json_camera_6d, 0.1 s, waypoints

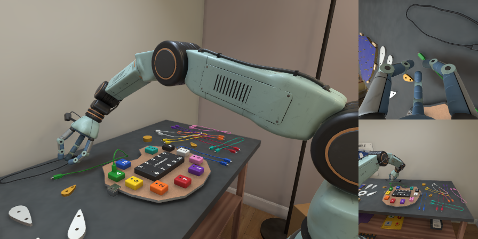R -370 127 688, -47 86 -20, 54 47 70, 21, tips 0 -19 147, 16 10 147, -16 9 146. Base. Camera 1143, 3 -96 -27
{"arm": {"position": [-0.370, 0.127, 0.688], "rotation": [-0.692, -0.220, 0.688, 0.545, 0.467, 0.697], "gripper": 0.021, "thumb": [0.000, -0.019, 0.147], "index": [0.016, 0.010, 0.147], "middle": [-0.016, 0.009, 0.146]}, "base": [0.000, 0.000, 0.000]}

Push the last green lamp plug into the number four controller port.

{"arm": {"position": [-0.382, 0.148, 0.689], "rotation": [-0.686, -0.220, 0.694, 0.521, 0.518, 0.679], "gripper": 0.020, "thumb": [0.000, -0.018, 0.146], "index": [0.016, 0.009, 0.146], "middle": [-0.016, 0.010, 0.147]}, "base": [0.000, 0.000, 0.000]}
